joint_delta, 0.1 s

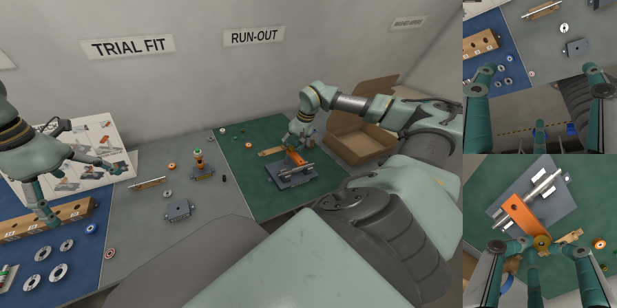R joints 29 90 -35 104 -123 100 153, 349 -548 133, 1 -1 -100, 98 18 1, 23, tips 0 -20 146, 7 21 143, -14 -8 138. L joints 107 36 -90 108 -113 117 -57, 455 151 292, 0 1 -100, 0 -100 -1, 142, tips 0 82 147, 71 -41 147, -71 -41 147. Torso joints 361. Base. Camera 90 -48 615, 57 -38 -73, -55 -83 0

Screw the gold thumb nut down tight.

R501494501502500505499499t500498500i501501500m499500500 L500501500500500500499500 B500500500
